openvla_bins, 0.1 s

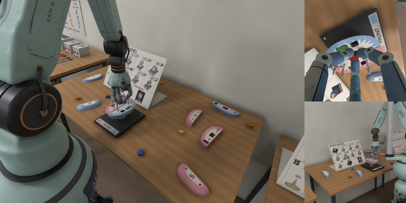R -142 -4 768, -2 83 56, -100 -5 4, 10, tips 0 -11 147, 10 6 146, -14 8 146. Base. Camera 598, 4 -81 -58

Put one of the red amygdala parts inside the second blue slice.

128 135 133 128 128 128 0 128 128 128 128 128 128 128 128 128 128 128 128
